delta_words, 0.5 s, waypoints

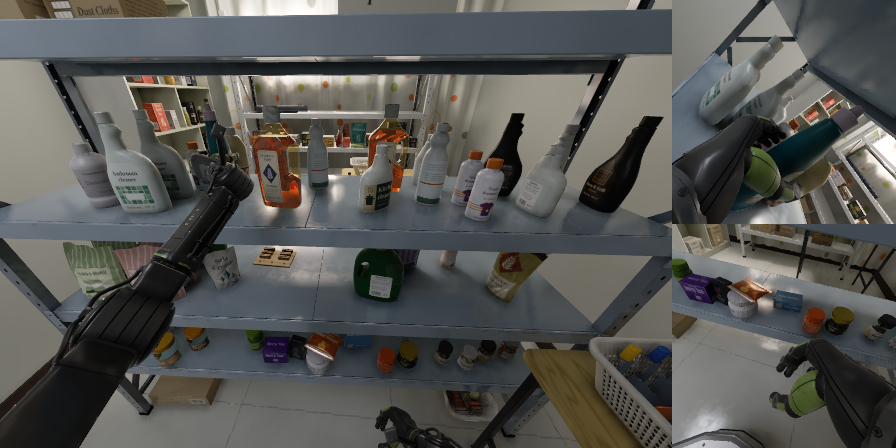R 130 843 253, -45 89 -6, 13 13 98, 30, tips 15 24 125, 24 70 125, 7 70 125, -10 40 66, -21 39 59. L -331 150 651, -4 1 100, 100 1 4, 74, tips 15 -2 125, 21 -91 126, 4 -91 125, -12 -92 121, -27 -90 109. Base. Head -7 30. Camera 1436, 0 50 87, 100 0 0

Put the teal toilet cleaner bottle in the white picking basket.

R right 0 tipaway 0 open 1t500500500r500500500l500500500 L left 1 away 6 close 6t500498500i500504500m500505500r500505500l500504500 B500500500
